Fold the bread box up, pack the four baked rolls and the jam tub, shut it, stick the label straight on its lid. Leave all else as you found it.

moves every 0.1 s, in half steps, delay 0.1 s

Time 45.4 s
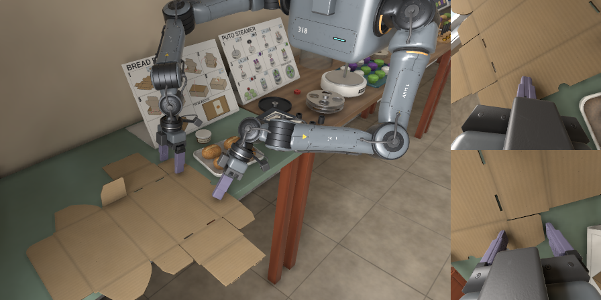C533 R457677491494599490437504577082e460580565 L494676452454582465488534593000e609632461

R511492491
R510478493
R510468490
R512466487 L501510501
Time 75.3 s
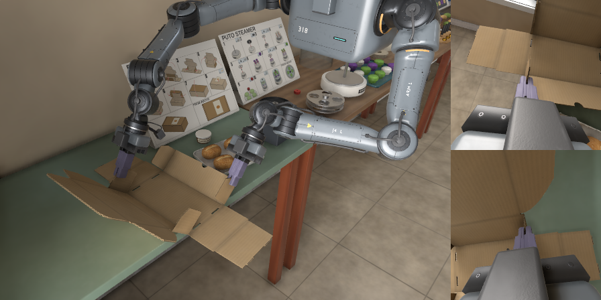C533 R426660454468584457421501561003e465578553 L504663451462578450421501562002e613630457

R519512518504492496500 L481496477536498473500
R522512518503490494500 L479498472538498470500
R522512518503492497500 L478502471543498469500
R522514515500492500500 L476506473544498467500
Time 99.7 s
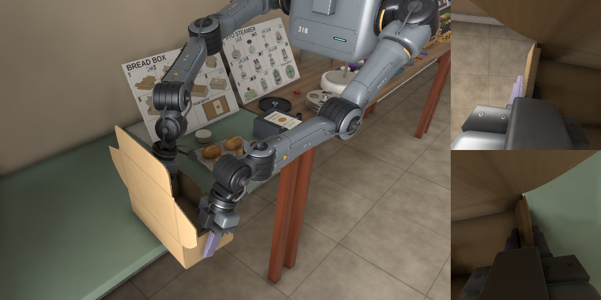C533 R449673446472593475435501576030e484584531 L489675400472593476435500576014e576618468

R492506512
hold
R495506509504500504490
R495506509504500504490
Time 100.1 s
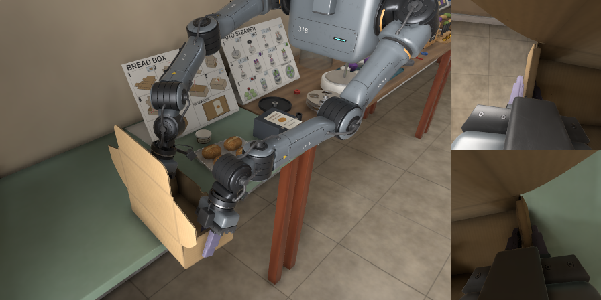C533 R448673446473593474435502576025e483584532 L489675400472593476435500576014e576618468

R497506509504500504490
R499506507506500503490
R499506504504500501491
R499506504503500503491
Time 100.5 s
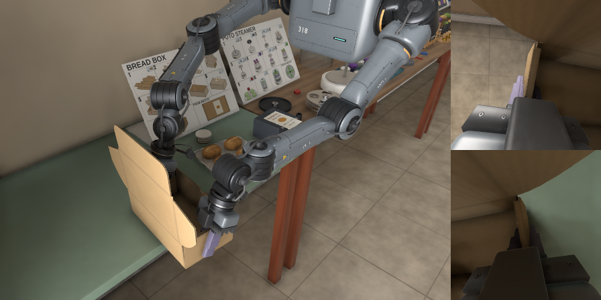C533 R448673447472593475435501576017e482584533 L489675400472593476435500576014e576618468

R500506503503500503492
R502506504503500503492
R502506504501500501506
hold
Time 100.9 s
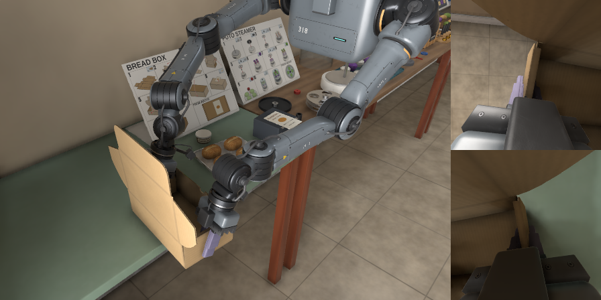C533 R447673447472593475435501576016e483584533 L489675400472593476435500576014e576618468

hold
R501504501
hold
hold
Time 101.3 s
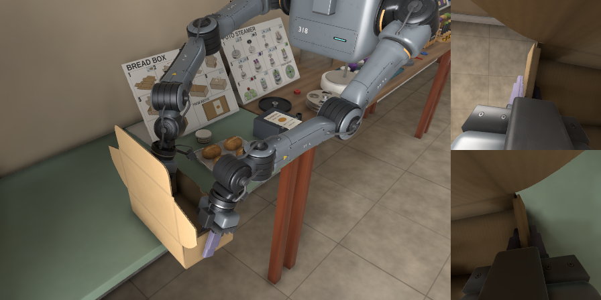C533 R448674447472593475435500576022e483585533 L489675400471593476435499576014e576618468

R499500501501500501478
hold
hold
hold
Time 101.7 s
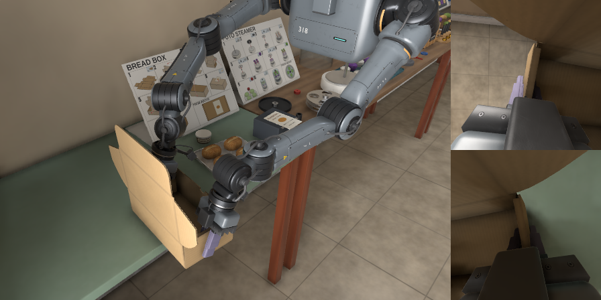C533 R448674447471593476435500576017e483585532 L489675400472593476435500576014e576618468

hold
hold
R501506499499500499497
R501510499
R501516499
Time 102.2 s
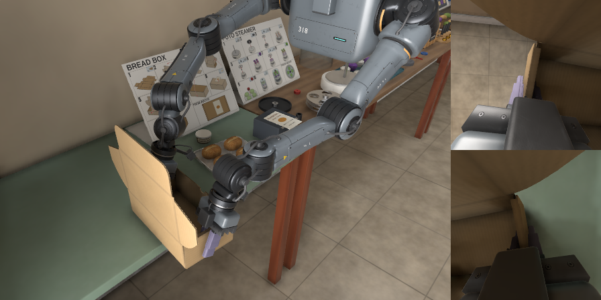C533 R447674448471593476435500576013e483585532 L489675400472593476435500576014e576618468

R501522499
R501528499
R503532500
R503532500
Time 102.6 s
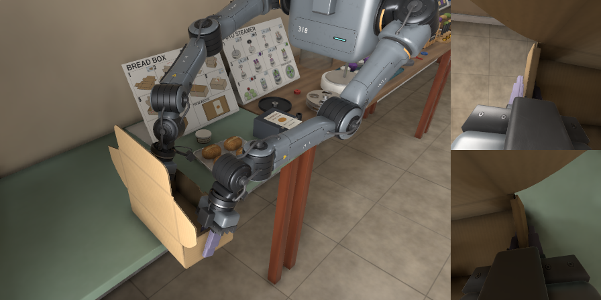C533 R447675447472593476435500576014e484585532 L489675400472593476435500576014e576618468

R503528500500500500507
R503516500
R503504500
R501502499
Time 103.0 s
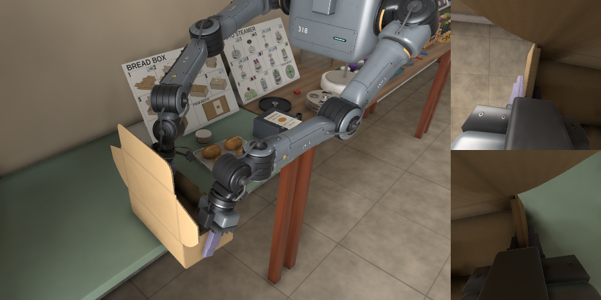C533 R447675447472593477435500576014e485585531 L489675400472593476435500576014e576618468

hold
hold
R502496524497498503500 L507496531500496500507
R502490551497494503500e425488572 L511490562500494500500
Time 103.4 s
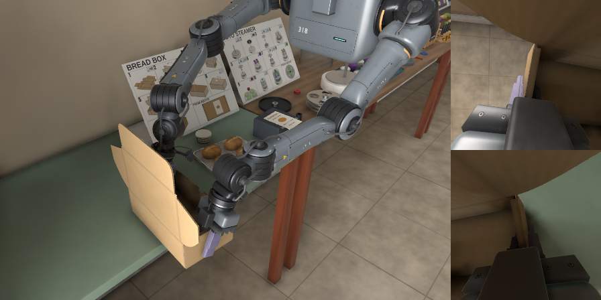C533 R448675448472593477435500576014e485585531 L489674400472593476434500576014e576618468

R498492569500492500500 L510494583500492500500
R500496568500492500500 L512496582500492500500
R502498559499492499500 L513496575500494500500
R502502559501492499500 L513500575501494499500
